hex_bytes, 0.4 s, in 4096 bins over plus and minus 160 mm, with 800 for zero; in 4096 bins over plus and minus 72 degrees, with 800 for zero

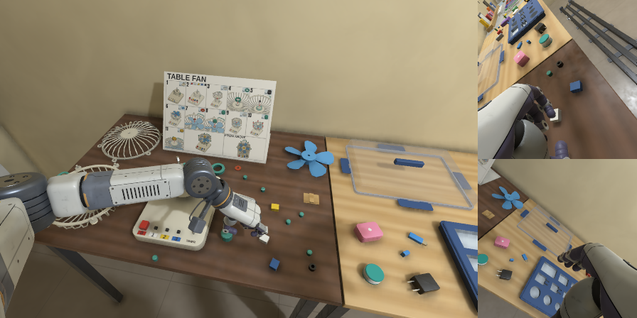R 483 213 65, 0 100 0, 17 0 98, 96, tips 15 -12 123, 21 106 124, 4 106 125, -13 107 122, -28 104 102. L 13 580 314, -1 100 0, -99 -1 14, 21, tips 17 -22 107, 17 -72 107, 6 -44 74, -10 -40 66, -21 -39 60. Base. Head 10 44. Camera 638, 0 69 72, 100 0 0

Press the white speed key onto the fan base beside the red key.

8008008008008008000008008008008008008008008008008008008008008008006F55D48AF8098029CEC6A800800800800800800800800800800800800800800800800800800800800
